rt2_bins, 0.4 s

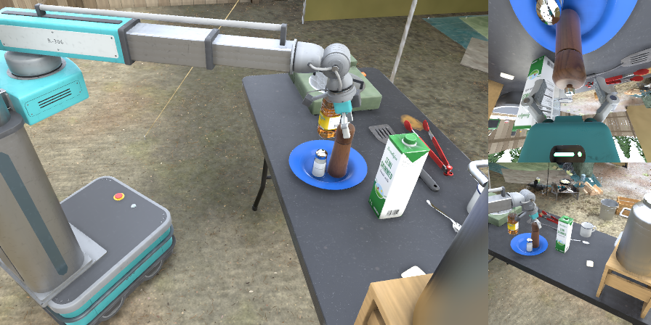R 400 -854 163, 10 -31 -94, 95 31 0, 70. Camera -418 -1092 719, 63 44 -64, 58 -81 0

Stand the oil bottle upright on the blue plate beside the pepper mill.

0 128 128 161 128 128 128 1
